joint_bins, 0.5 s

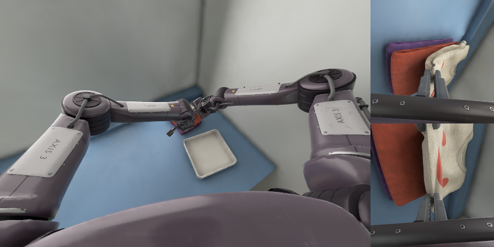R joints 92 38 -124 88 -24 -16 15, 648 -158 105, 59 21 -78, 66 43 61, 6. L joints 85 -2 -114 75 -59 -41 107, 587 -53 105, 67 5 -74, 63 49 60, 7. Torso joints 788. Base. Camera 130 -14 690, 58 -9 -81, -16 -99 0

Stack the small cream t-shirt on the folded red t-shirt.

114 144 133 140 136 120 113 14 116 118 126 126 124 117 138 16 128 128 128 128
